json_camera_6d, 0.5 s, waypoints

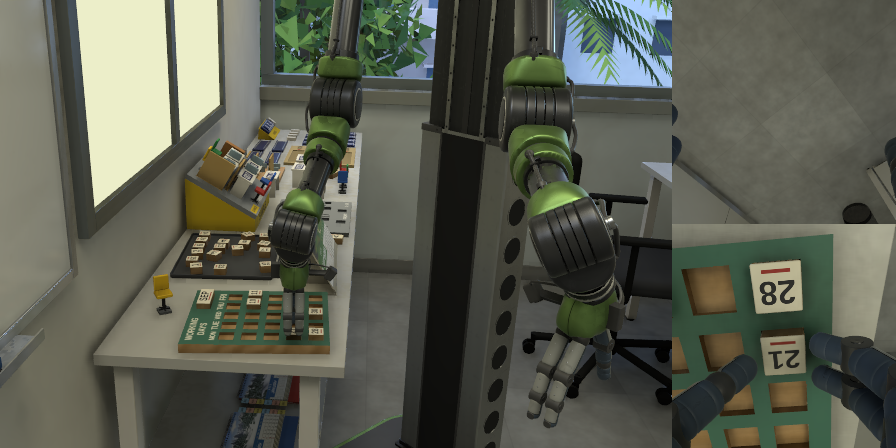R -86 202 1437, -3 94 33, 4 33 -94, 34, tips 0 -26 146, 12 24 147, -12 25 146. L 305 211 896, -3 94 33, 74 -20 64, 126, tips 0 75 145, 12 -74 147, -12 -74 147. Base. Camera 720, 3 -94 -33
{"right": {"position": [-0.086, 0.202, 1.437], "rotation": [0.999, 0.013, 0.050, 0.043, 0.331, -0.943], "gripper": 0.034, "thumb": [0.000, -0.026, 0.146], "index": [0.012, 0.024, 0.147], "middle": [-0.012, 0.025, 0.146]}, "left": {"position": [0.305, 0.211, 0.896], "rotation": [-0.670, -0.266, 0.693, 0.742, -0.204, 0.639], "gripper": 0.126, "thumb": [0.000, 0.075, 0.145], "index": [0.012, -0.074, 0.147], "middle": [-0.012, -0.074, 0.147]}, "base": [0.000, 0.000, 0.000]}

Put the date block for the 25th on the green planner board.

{"right": {"position": [-0.137, 0.154, 1.485], "rotation": [0.997, -0.024, 0.079, 0.083, 0.337, -0.938], "gripper": 0.038, "thumb": [0.000, -0.028, 0.146], "index": [0.012, 0.027, 0.147], "middle": [-0.012, 0.027, 0.146]}, "left": {"position": [0.305, 0.210, 0.896], "rotation": [-0.670, -0.265, 0.694, 0.742, -0.204, 0.638], "gripper": 0.126, "thumb": [0.000, 0.075, 0.145], "index": [0.012, -0.074, 0.147], "middle": [-0.012, -0.074, 0.147]}, "base": [0.000, 0.000, 0.000]}
